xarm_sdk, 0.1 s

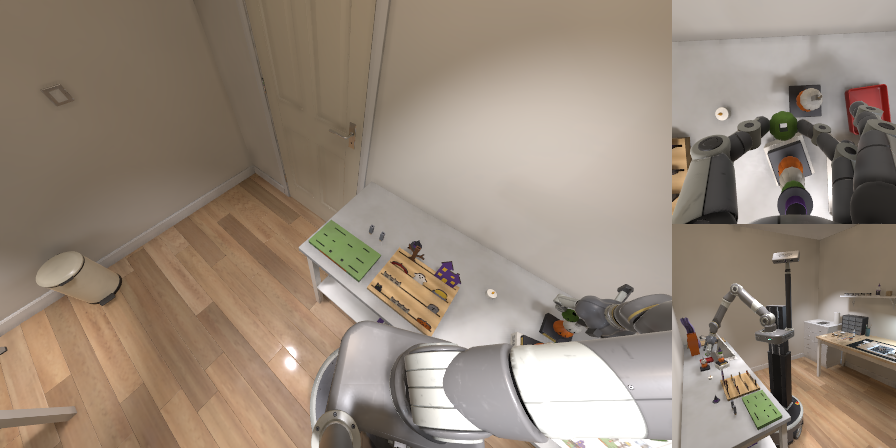R 387 -502 189, 32 -20 -93, -54 -84 -1, 34, tips 0 -31 176, 30 95 176, 0 27 178, -30 96 176. Base. Camera 11 174 962, 56 14 -81, 25 -97 0
arm.set_servo_cartesian([386.9, -502.2, 189.2, -179.6, -21.9, -32.8])
arm.set_gripper_position(192)
arm.move_thumb(0.0, -30.7, 175.8)
arm.move_index(30.3, 94.9, 176.5)
arm.move_middle(0.0, 27.0, 177.8)
arm.move_ring(-30.3, 95.6, 175.6)
base.move(0.0, 0.0, 0.0)

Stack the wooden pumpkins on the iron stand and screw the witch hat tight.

arm.set_servo_cartesian([372.8, -525.2, 189.7, -179.9, -22.3, -37.4])
arm.set_gripper_position(110)
arm.move_thumb(0.0, -15.7, 171.7)
arm.move_index(30.3, 94.7, 176.6)
arm.move_middle(0.0, 6.0, 170.3)
arm.move_ring(-30.3, 94.4, 176.2)
